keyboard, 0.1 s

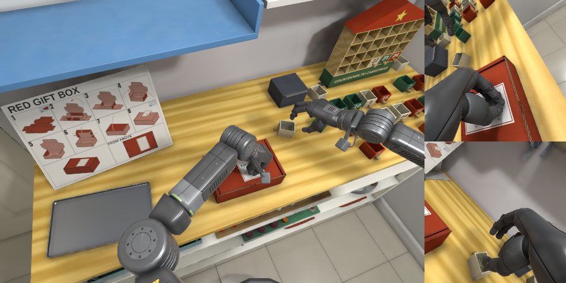R 300 643 516, -29 91 30, -62 -42 66, 40, tips 15 19 125, 23 74 125, 7 74 125, -10 40 66, -21 39 59. L 143 714 372, -12 99 -5, -85 -13 -51, 0, tips 14 -39 124, 23 -47 124, 6 -49 124, -10 -41 61, -22 -40 55. Base. Camera 795, 1 83 56, 100 -2 0

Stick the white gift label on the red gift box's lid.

R> x1 L> a2 r9 s1 thumb 0 1 0 index 1 -2 0 middle 0 -1 0
